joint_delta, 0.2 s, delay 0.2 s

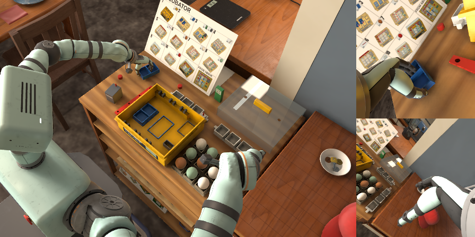R joints 54 129 -32 117 135 -70 40, 380 -412 1231, 0 0 -100, 100 0 0, 81, tips 13 -10 103, 18 89 104, 3 90 105. L joints 71 52 -85 63 90 -34 26, 646 279 860, 0 0 -100, -96 27 0, 43, tips 13 -10 104, 17 -66 105, 3 -66 105. Torso joints 281. Base. Camera 12 -513 1999, 40 37 -84, 68 -74 0

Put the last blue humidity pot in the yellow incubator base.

R501501498500501501499500 L539539499562492446570484t500483498i500511499m500507499 B500500500
